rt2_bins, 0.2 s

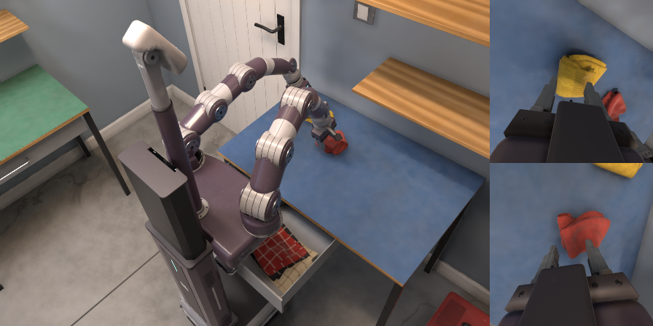R 565 -61 828, 30 0 -96, 96 -1 30, 54. L 685 146 831, 26 -26 -93, 13 -94 30, 54. Base. Camera -398 -720 2066, 40 51 -76, 71 -70 -9

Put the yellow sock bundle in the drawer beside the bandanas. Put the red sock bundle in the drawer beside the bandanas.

0 129 128 125 128 128 128 109 130 127 124 128 128 128 109 128 128 128
